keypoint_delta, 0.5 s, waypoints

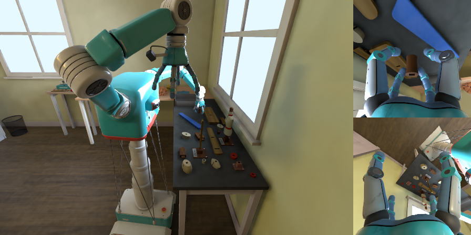R -2 155 524, 0 100 0, 12 0 99, 126, tips 0 -73 123, 72 0 123, 0 72 123, -72 0 123. L 213 605 1333, 10 95 31, -90 21 -37, 53, tips 0 40 123, 39 0 123, 0 -27 125, -26 0 125. Base. Camera 754, 0 45 89, 100 -1 0

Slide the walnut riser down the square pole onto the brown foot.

R500500500 L455409345543500503524505435t500500500i500500500m500508498r509500497 B500500500
